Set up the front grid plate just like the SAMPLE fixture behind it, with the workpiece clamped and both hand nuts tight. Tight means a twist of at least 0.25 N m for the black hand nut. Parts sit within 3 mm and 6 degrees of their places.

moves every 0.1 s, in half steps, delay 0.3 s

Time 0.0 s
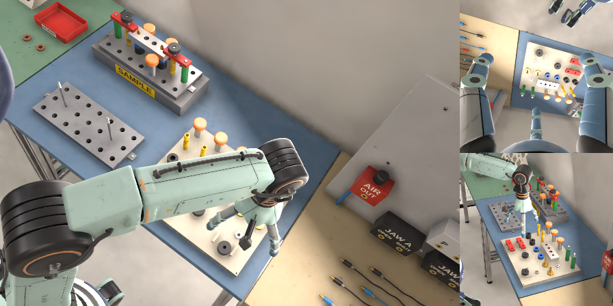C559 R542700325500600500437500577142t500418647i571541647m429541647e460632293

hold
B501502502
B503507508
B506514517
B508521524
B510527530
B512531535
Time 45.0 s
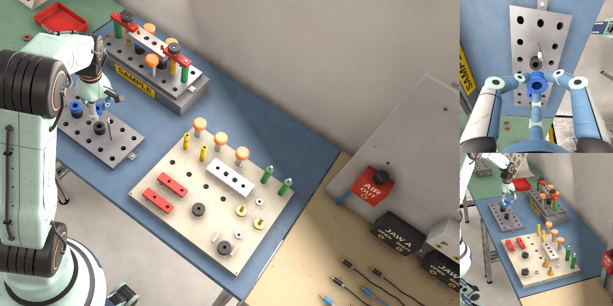C559 R439758428499600498415498447028t500480646i520512646m480512646e437641358

R502520499
Rt500513494i484491492m517490491
hold
hold
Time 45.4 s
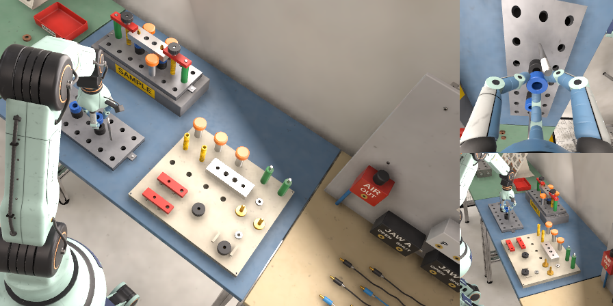C559 R438769428498600499415498447028t500480646i520512646m480512646e438646365

R499502498499500498500
R497504500498500497500
R498512501
R500520500
R502520499
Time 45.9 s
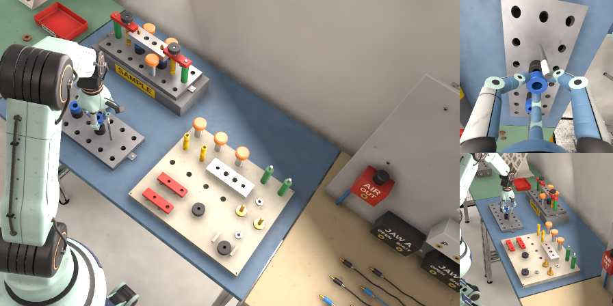C559 R438770428499600499415498447028t500480646i520512646m480512646e438646366

R500514500
R500514500
R500516500
R500512500
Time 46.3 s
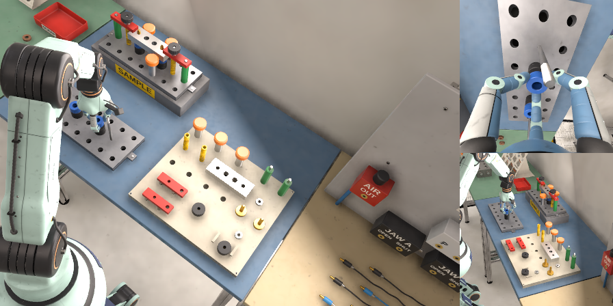C559 R438773428500600498415499447028t500480646i520512646m480512646e438648368

R500506500
R500502500
hold
hold
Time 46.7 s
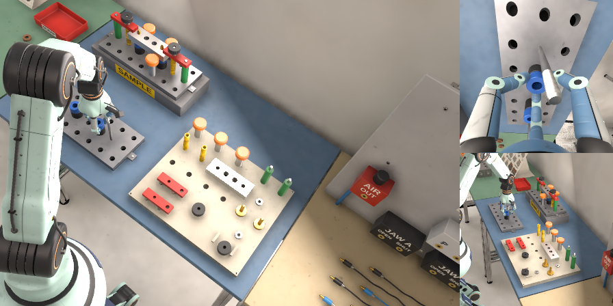C559 R438776428500600498415499447028t500480646i520512646m480512646e438649370

Rt500507498i492496497m509495496
Rt500499500i499500500m501500500
Rt500498500i502501500m498501500
Rt500496500i503502500m497502500
Rt500491500i506503500m494503500
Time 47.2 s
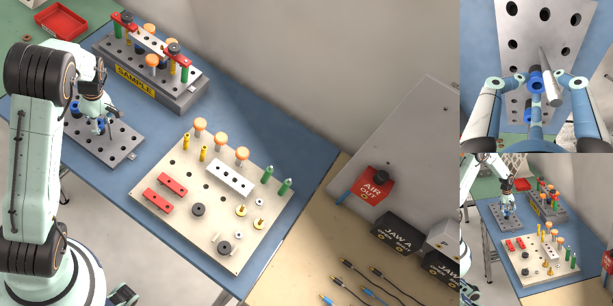C559 R438776428500600498415499447029t500479647i520512646m479512646e438649370

Ri506503500m494503500
Ri503501500m498501500
Rt500499500
R500486500
